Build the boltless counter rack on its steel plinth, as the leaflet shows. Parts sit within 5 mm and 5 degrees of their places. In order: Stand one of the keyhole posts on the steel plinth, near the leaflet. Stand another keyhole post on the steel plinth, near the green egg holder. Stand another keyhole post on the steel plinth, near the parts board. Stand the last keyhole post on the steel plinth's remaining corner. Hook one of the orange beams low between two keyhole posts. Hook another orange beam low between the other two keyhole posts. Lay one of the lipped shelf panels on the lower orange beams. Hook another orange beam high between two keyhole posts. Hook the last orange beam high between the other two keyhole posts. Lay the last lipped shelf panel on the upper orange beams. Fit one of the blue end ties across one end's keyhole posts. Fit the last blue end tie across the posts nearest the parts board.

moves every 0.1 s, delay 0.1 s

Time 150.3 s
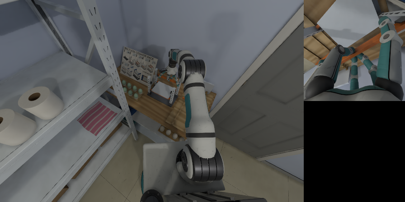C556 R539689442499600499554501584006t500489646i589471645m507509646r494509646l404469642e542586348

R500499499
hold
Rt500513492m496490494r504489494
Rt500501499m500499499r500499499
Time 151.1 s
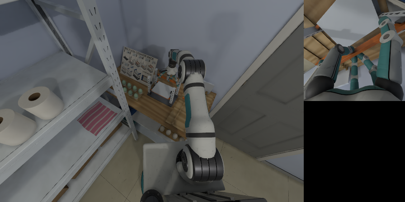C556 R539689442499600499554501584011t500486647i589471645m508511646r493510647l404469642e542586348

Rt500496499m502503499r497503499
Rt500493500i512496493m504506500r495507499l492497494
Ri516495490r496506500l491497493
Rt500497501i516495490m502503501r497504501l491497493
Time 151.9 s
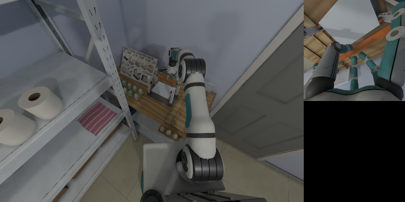C556 R539687442499600499554501584025t500480647i608465633m512516646r488516646l390464632e542584348

R491462483
R491465484
R495474489
R498487495
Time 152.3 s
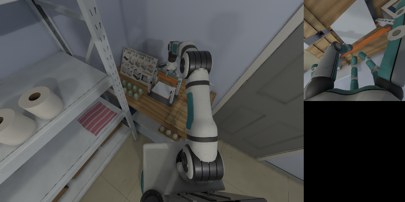C556 R535672437499600500554501584024t500480647i612464629m512516646r488516646l388463629e540572342

hold
hold
hold
R515495496
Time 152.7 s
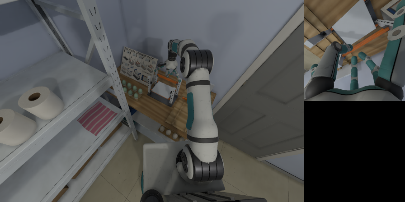C556 R535669436499600499554501584024t500480647i613464629m512516646r488516646l388463629e540570340

R531491492501500500500
R546488488
R553488484502499500500
R556493479502497500500
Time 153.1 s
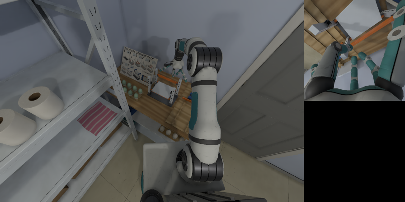C556 R549666432499600501553500585024t500480647i613464629m512516646r488516646l388463629e545566338

R555500475502494500500
R551510471501493500500
R546520468500494500500
R539530467498497501500
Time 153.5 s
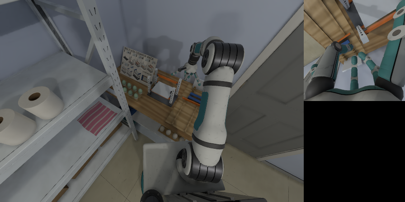C556 R571668422498600503546498589024t500480647i613464629m512516646r488516646l388463629e554558331

R533537468496499502500
R530543472496502501500
R530546477497503500500
R531548483499504498500
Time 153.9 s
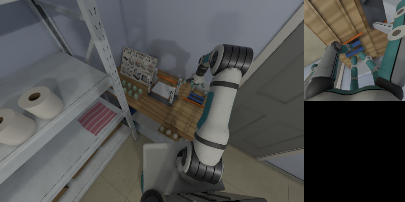C556 R585685409496600498546503589024t500480647i613464629m512516646r488516646l388463629e562561331

R531549487500505497500
R528549490501505497500
R524548492502504498500
R516540494
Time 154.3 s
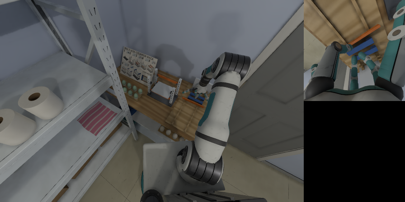C556 R598706404499600498552502585024t500480647i613464629m512516646r488516646l388463629e570571336

R507529496501501499500
R502514498
R500504499
hold
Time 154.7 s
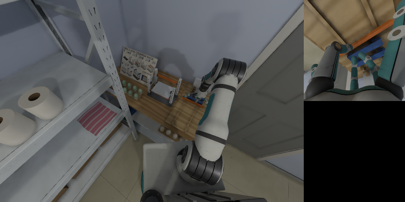C556 R601717403500600499553501585024t500480647i613464629m512516646r488516646l388463629e574579339

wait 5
R499499499
hold
hold
hold
R499510499
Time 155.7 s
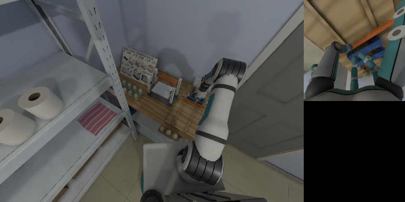C556 R601717403500600500553500585024t500480647i613464629m512516646r488516646l388463629e574579340

R499520499500499499500
R500522500
R500517500
R500515499501500500500
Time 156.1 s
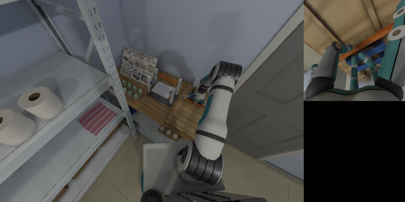C556 R601725404501600499553500585024t500480647i613464629m512516646r488516646l388463629e574584342

R500513499
R500507499
hold
hold
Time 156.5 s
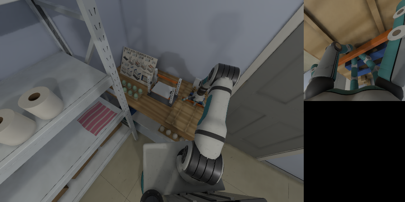C556 R601729403501600500553500585024t500480647i613464629m512516646r488516646l388463629e575588343

Rt500502500m499499500r501499500
Rt500505500m497496500r503496500
Rt500505500
Rt500505500m497496500r503496500
Rt500505500m497496500r503496500
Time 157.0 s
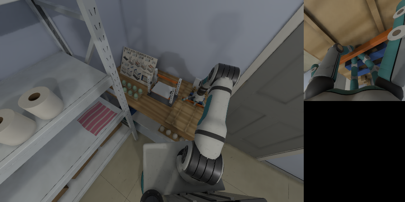C556 R600729404501600500553500585016t500484647i613464629m510513647r490513647l388463629e575588343

Rt500505500m497496500r503496500
Rt500505500m496495500r503495500
Rt500502499m499498499r501498499
Rt500510493i497501502m495492494r505493494l502501502
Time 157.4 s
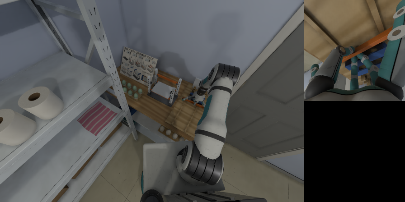C556 R601729404501600500553500585010t500488648i613464629m507511648r493510648l388463629e575588343

Rt500518487i495502505m490486488r510487489l505502504
R500497499t500523483i494502505m488482485r512483486l506502505
R500485499i494502505l506502505
R500471499t500521485i494502505m489483487l506502505
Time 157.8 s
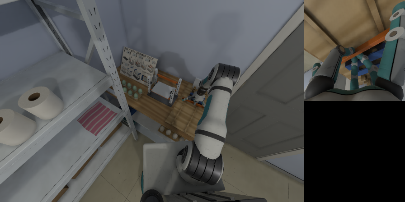C556 R600729403500600500553500585006t500489646i607465634m506509646r494509646l392465633e575588343

R499461499i494502504l506502505
R498457498500502501500i494502504l506502504
R492450494502506502500i493502504l506502504
R485444489505511503500i493502504l507502504
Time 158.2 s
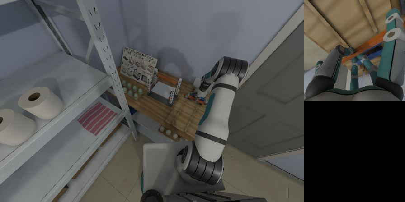C556 R600712403500600501554500584006t500489646i600468639m506509646r494509646l399467639e573577339

R477441483506514505500i493502504l507502504
R471443480507515505500i494502504l507502504
R465447481507513504500i494502503l506502503
R459451485506509502500
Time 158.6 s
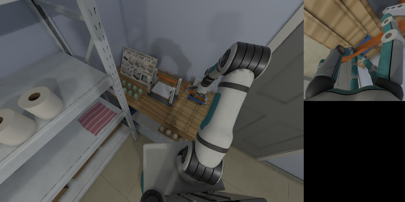C556 R589688397495599511570495571006t500489646i593470644m506509646r494509646l407470643e567556325

R453456497505499499500
R449462508504490496500
R445470515502487495500
R442476516500487495500
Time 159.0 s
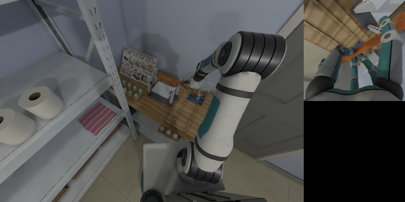C556 R569670397498598518567488573006t500489646i589471645m506509646r494509646l410471644e555542312

R439482511497491498500
R437488505495495501500
R436497502494497502500
R436505502493498501500t500521486m490482487r510483488l501500501
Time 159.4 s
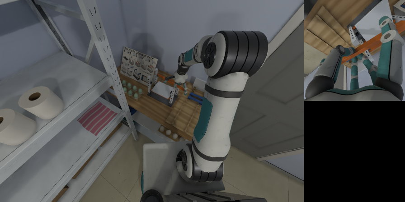C556 R546664401499599514558489581006t500489646i589471645m506509646r494509646l410471644e544541311

R439515504492498500500
R445523507492498499500
R466530514494498499500
R488532520497499500500
